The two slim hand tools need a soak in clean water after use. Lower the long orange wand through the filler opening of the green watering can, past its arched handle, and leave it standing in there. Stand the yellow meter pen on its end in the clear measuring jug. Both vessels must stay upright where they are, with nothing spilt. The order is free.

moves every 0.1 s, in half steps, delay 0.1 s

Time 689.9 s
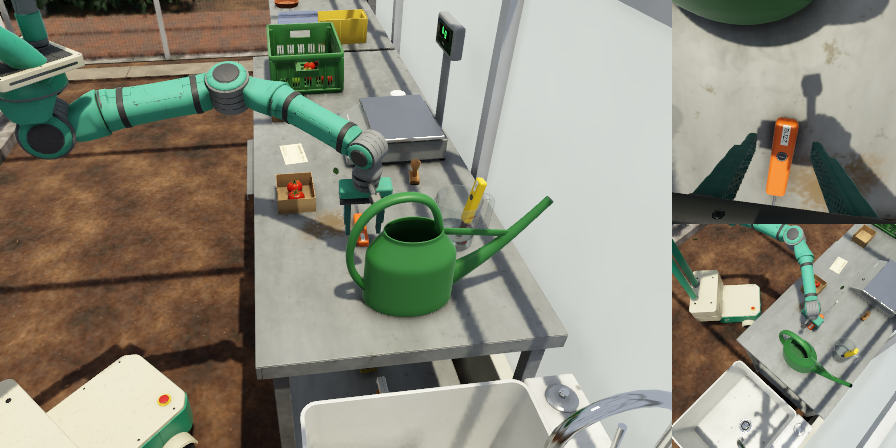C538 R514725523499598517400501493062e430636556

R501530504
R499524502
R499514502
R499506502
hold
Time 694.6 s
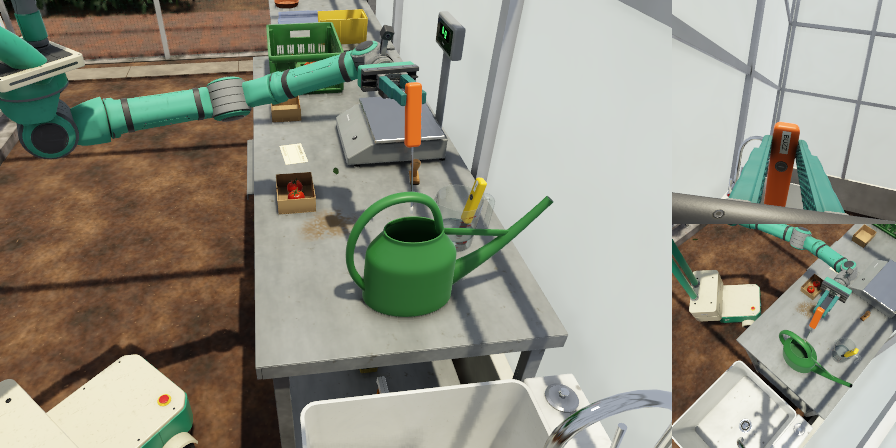C538 R535615494526492404403497474031e425651573

R499518496
R501536492
R500552487
R502568482
R503578478497500501500
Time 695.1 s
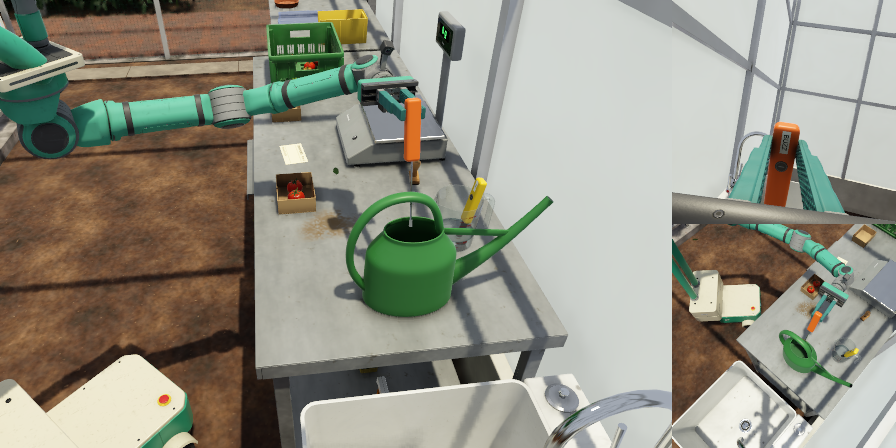C538 R535624491526491404403497474031e425656573

R502588475
R500592475
R502592475
R505592474e497542484
R503588473
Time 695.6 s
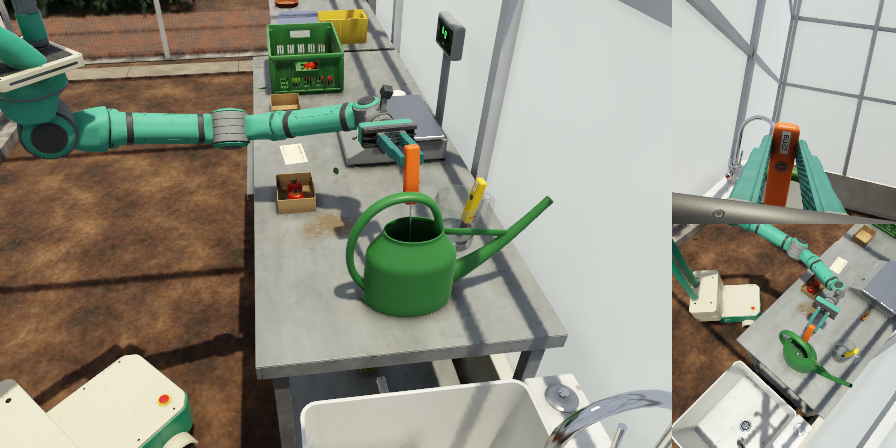C538 R536648485526490404403496474031e423671570

R502580477502500501500
R501566484508500501500
R501552492512500502500
R501536496514500503500
R500526500513500500500
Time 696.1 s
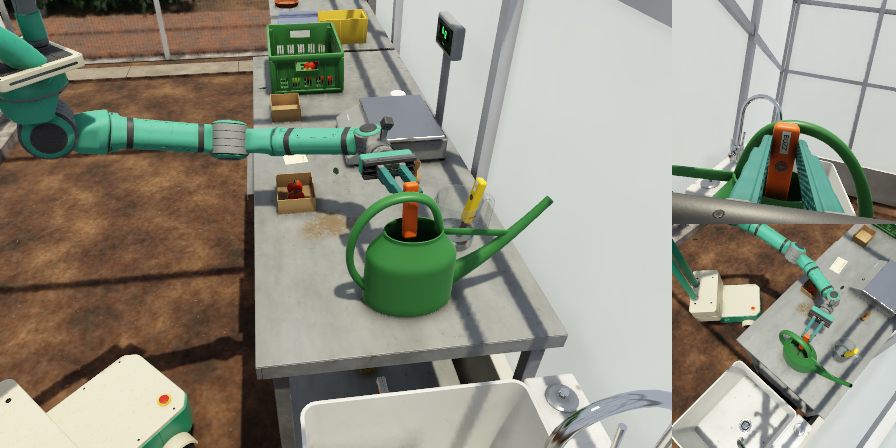C538 R536666480526496404403496474031e423678567

R500514500508500501500
R500508500
hold
hold
hold
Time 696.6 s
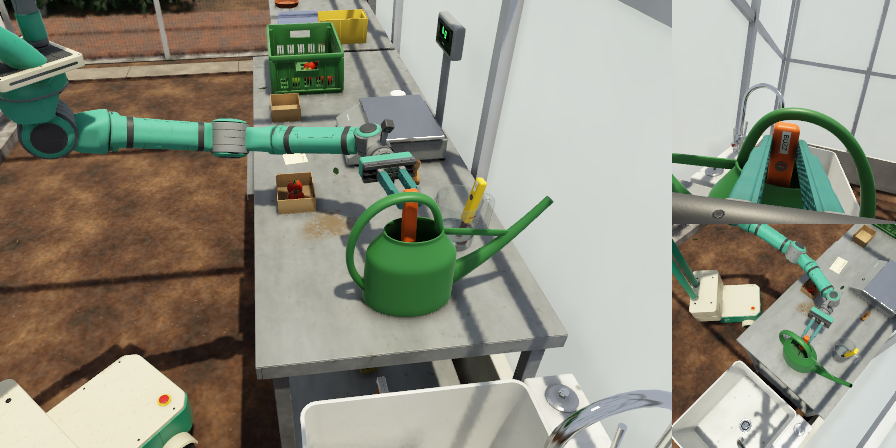C538 R536669480526501403404497474031e423677567

R500498500500500500521
hold
hold
hold
R499502502
R497500509
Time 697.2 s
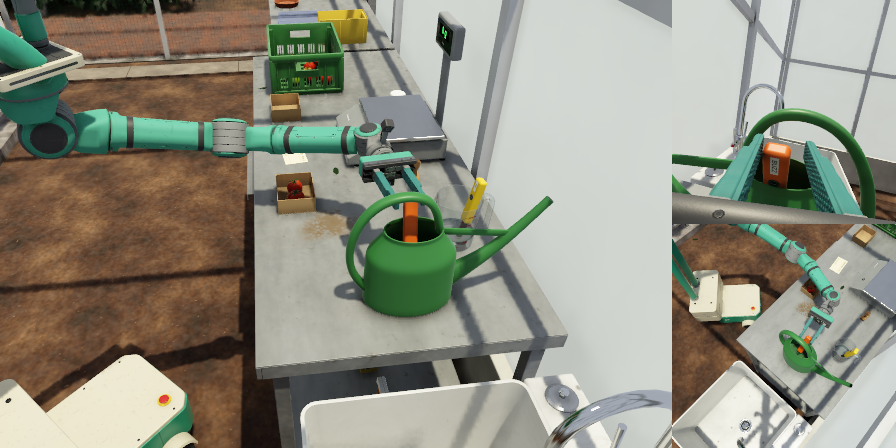C538 R536669480526501403404497474052e423677567

R495500520
R491498537
R486494552500500500523
R482482570
R479468578500500500540
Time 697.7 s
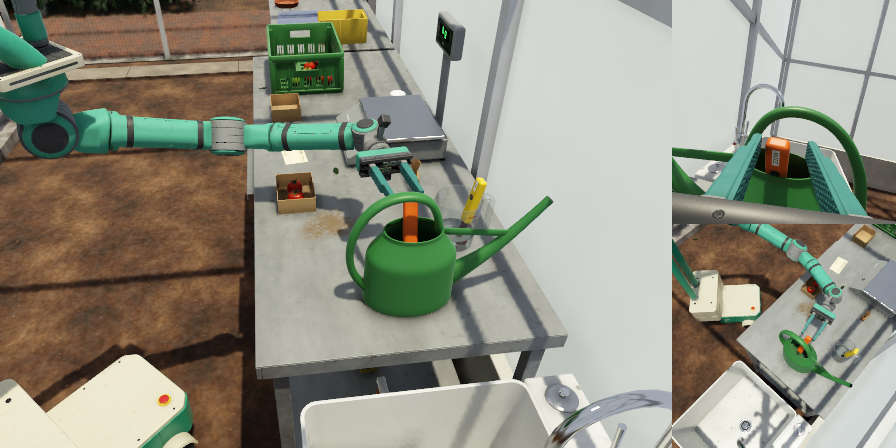C538 R535669487526501404404497474073e421678572

R478454581500502500540
R479448578500502500523
R484458558
R489472537
R495486515
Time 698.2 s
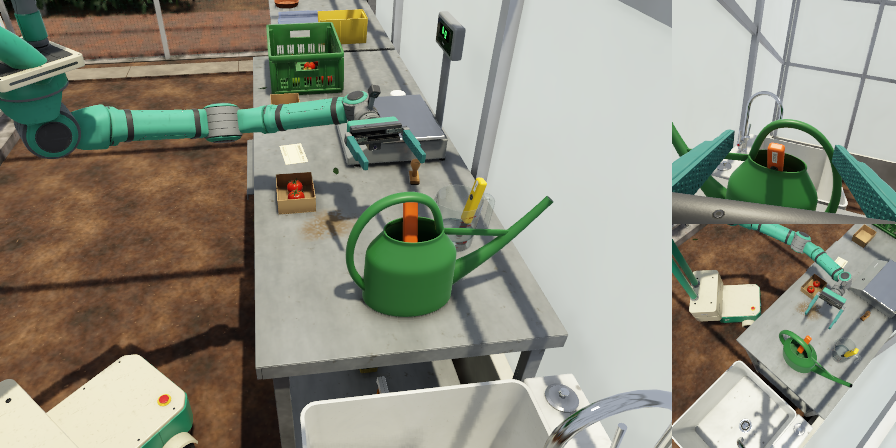C538 R529658507526501403403497474128e416673584

hold
R500500500
hold
hold
hold
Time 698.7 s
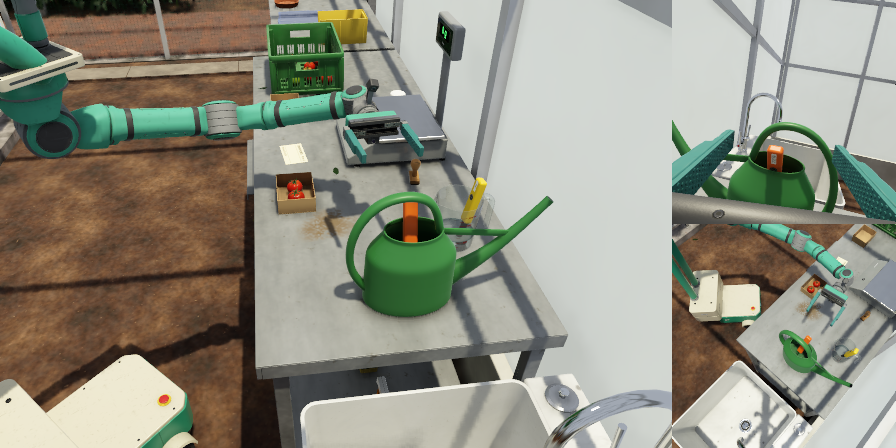C538 R529657509526501403403497474128e415673585

hold
hold
hold
hold
hold
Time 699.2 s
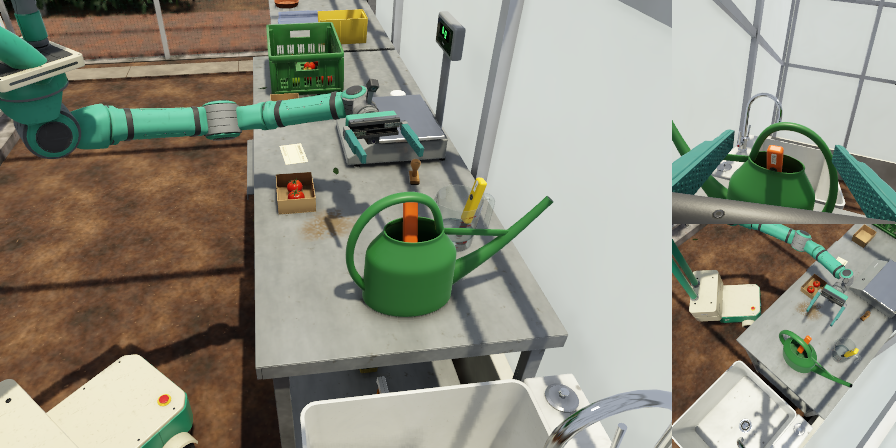C538 R529657509526501403403497474128e415673585

done
